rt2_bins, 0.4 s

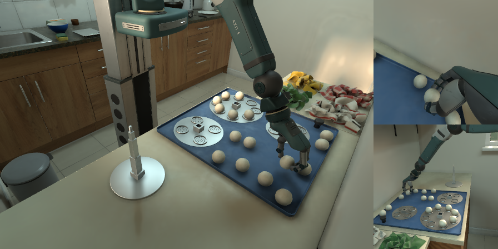R 741 -226 52, 5 9 -99, 88 -47 0, 34, tips 15 22 124, 21 70 126, 4 71 125. Base. Camera 701 -770 494, -40 70 -59, 85 52 3

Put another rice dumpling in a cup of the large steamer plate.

0 90 192 132 128 129 146 204 128 128 128 128 128 128 128 128 128 128 128 128
